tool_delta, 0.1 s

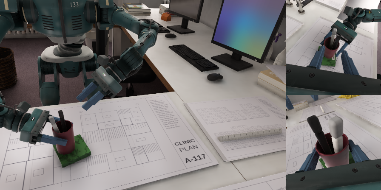R -214 503 494, 95 32 4, 5 -1 -100, 71. L -157 400 535, -69 57 -44, -54 0 84, 42. Camera 597, 5 56 83, 100 -8 0

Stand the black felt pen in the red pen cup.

R515500457500500500529 L511499463500500500518
